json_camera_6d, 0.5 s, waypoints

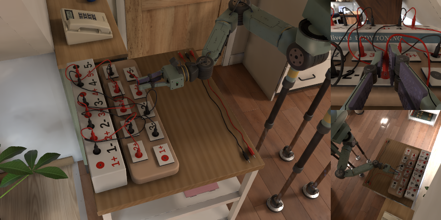R -85 -92 1197, -94 28 -18, -33 -72 61, 10. Base. Camera 920, 4 -66 -75
{"arm": {"position": [-0.085, -0.092, 1.197], "rotation": [-0.040, -0.637, -0.770, -0.326, -0.720, 0.612], "gripper": 0.010}, "base": [0.000, 0.000, 0.000]}

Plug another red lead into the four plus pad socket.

{"arm": {"position": [-0.085, -0.084, 1.206], "rotation": [-0.045, -0.638, -0.769, -0.326, -0.718, 0.615], "gripper": 0.000}, "base": [0.000, 0.000, 0.000]}
